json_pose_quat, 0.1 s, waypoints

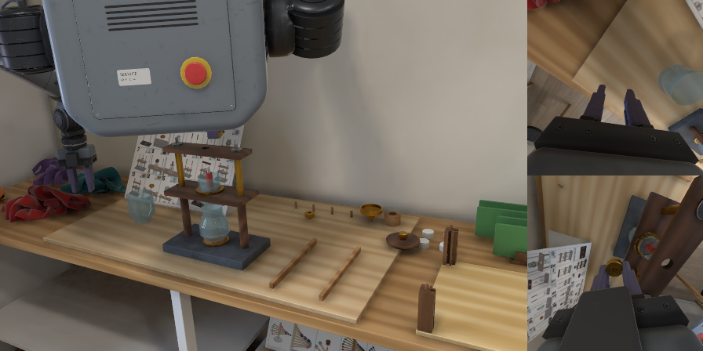R 408 -11 306, 0 0 -100, -100 3 0, 27. L 500 400 143, -1 0 -100, 2 -100 0, 35. Base. Camera -848 -170 611, 94 3 -33, 1 -100 -7
{"right": {"position": [0.408, -0.011, 0.306], "rotation": [0.000, -0.697, 0.717, -0.002], "gripper": 0.027}, "left": {"position": [0.500, 0.400, 0.143], "rotation": [0.002, -1.000, -0.008, 0.003], "gripper": 0.035}, "base": [0.000, 0.000, 0.000]}

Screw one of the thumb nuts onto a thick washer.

{"right": {"position": [0.383, 0.033, 0.334], "rotation": [0.001, -0.889, 0.457, 0.002], "gripper": 0.000}, "left": {"rotation": [0.001, -1.000, -0.008, -0.003]}, "base": [0.000, -0.001, 0.000]}
